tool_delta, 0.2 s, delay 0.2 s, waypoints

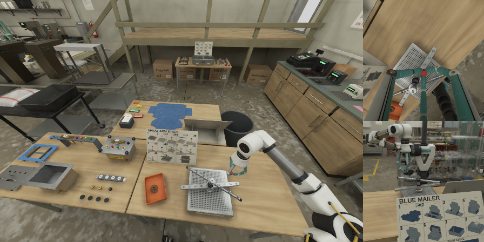R 300 735 321, 1 100 0, 6 0 -100, 10, tips 0 -10 198, 11 6 199, -10 6 199. Base. Camera 981, 0 68 73, 100 1 0

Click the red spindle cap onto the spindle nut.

R394514510500500500490t500513496i483490493m516490493 B500500500
